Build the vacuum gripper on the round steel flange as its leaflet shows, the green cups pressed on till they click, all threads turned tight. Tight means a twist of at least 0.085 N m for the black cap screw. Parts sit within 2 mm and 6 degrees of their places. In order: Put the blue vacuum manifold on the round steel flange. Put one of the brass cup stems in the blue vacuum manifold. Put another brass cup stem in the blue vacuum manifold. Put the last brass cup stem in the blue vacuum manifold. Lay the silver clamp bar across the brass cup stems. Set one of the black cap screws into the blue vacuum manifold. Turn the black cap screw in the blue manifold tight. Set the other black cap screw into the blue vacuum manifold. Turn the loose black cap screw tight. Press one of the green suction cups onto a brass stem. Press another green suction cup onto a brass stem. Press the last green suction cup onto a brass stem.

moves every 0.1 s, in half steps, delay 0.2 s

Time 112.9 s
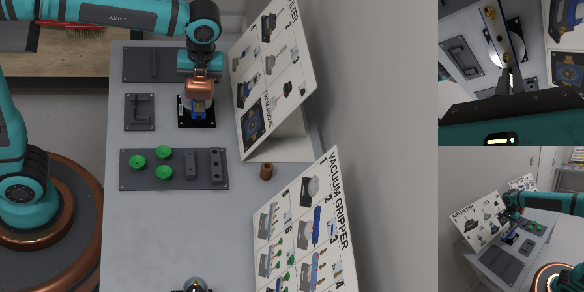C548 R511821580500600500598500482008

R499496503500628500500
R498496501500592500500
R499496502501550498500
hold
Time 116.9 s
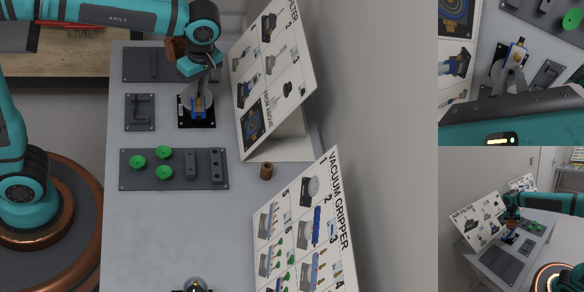C548 R511821580500600500429500429017

hold
R498498501
R498498501500500500500
hold
R497498499500500500483
hold
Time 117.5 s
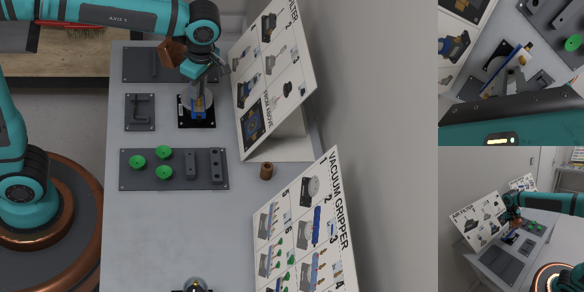C548 R511821580500600500447500415017

hold
R497498499
R497498499500524500500
R497498499500566500500
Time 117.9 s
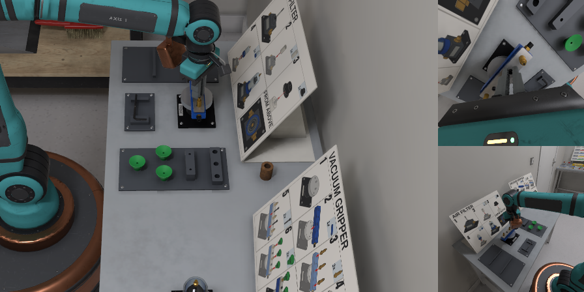C548 R511821580500600500447500415008

R497498499500608500500
R497498500500632500500
R497498500500640500500
R498498499500640500500
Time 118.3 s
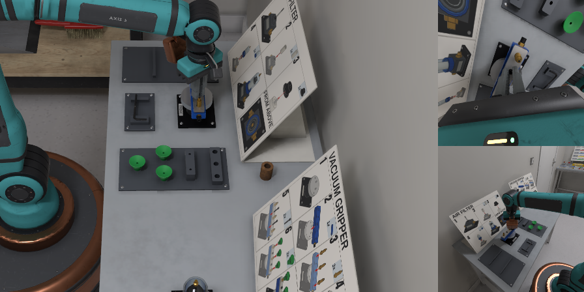C548 R511821580500600500414500449008

R496498499500640500500
R496498499500642500500
R496498498500642500500
R496498499500642500500
